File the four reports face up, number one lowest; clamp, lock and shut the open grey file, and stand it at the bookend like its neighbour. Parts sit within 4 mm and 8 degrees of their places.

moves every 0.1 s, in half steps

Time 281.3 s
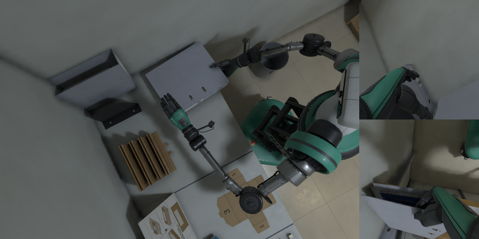C583 R545791356401510494511598482000t512535625i520545622m504548623r489550620l473552609e668775381 L493762303453553570535585460096t515509624i521398626m504397626r487396622l472397603e577751196

hold
L514504470508502510500
L530506438516504518500
L538508424518504520500
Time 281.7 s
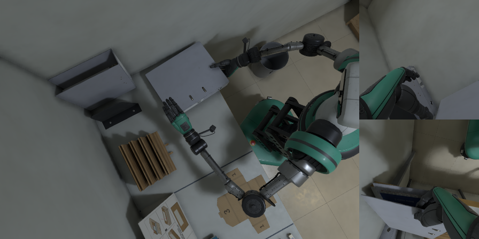C583 R545791356401510494511598482000t512535625i520545622m504548623r489550620l473552609e668775381 L496762296450546574529589464096t515509624i521398626m504397626r487396622l472397603e580746191

R502504500498500498500 L536510430518504520500
R496496498494500496500 L528530448514504516500
R490484496492500494500i498475482m502487492r500497499 L518546468510502510500
R480468492486500494500 L508536484
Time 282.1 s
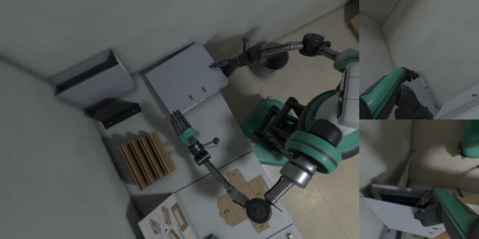C583 R544791356401512494513597479000t512536625i520546622m504548623r488551621l473554610e667774381 L502767286448532579518595473096t515509624i521398626m504397626r487396622l472397603e582739188

R472454490482500494500
R472454490478500492500i498476482m502486491r500494497 L502500498500502500500
R472462492478500492500
R470468494476502490500
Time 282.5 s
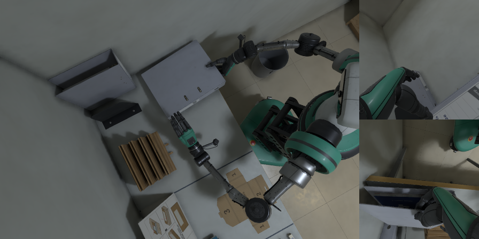C583 R538783354402516492518593467000t510535625i520544621m504549623r487553621l473557611e659770379 L502769285448531580517595474096t515509624i521398626m504397626r487396622l472397603e582740188

R470470498476502490500
R474476498478502492500i498479484r502492496l500493498
R482482500484500494500e478482496
R492488500490500496500e490486502
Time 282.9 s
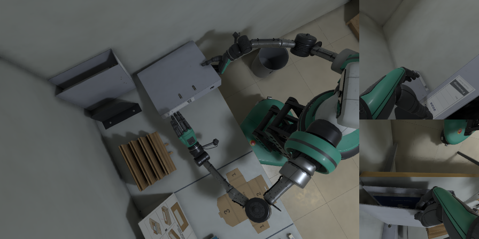C583 R532778354403520491522587455000t510535625i520543621m504549623r488553621l473557611e652766377 L502769285448531580517595474096t515509624i521398626m504397626r487396622l472397603e582740188

hold
hold
hold
R502496498494498500500
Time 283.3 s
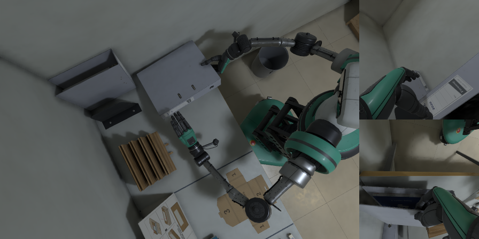C583 R532778354403520491522586454000t510535625i520543620m504549623r488553621l473557611e652765377 L502769285448531580517595474096t515509624i521398626m504397626r487396622l472397603e582740188

Rt511552468l499492498
hold
L502498498
hold
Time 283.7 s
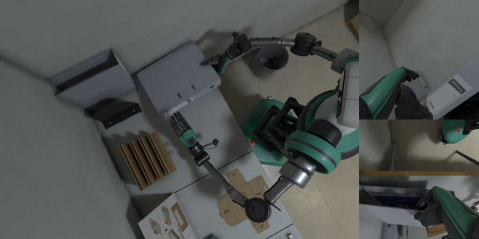C583 R532778354403520490522586454000t510535625i520543620m504549623r488553621l472557611e652765377 L502769285448531580517595474096t515509624i521398626m504397626r487396622l472397603e582740188

hold
hold
R502494498490500498500
R504492496484502498500
R504490496482502498500
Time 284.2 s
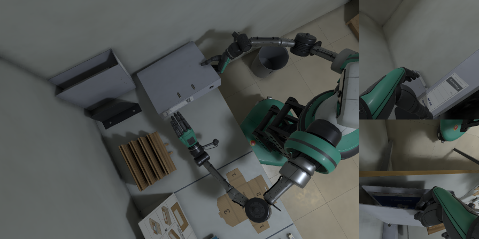C583 R532777354403520490522583449000t510535625i520543620m504549623r488553621l472557611e652765377 L502769285448531580517595474096t515509624i521398626m504397626r487396622l472397603e582740188

R506490496482502500500
R504492496
hold
hold
Rt512552468i498480485l500491497
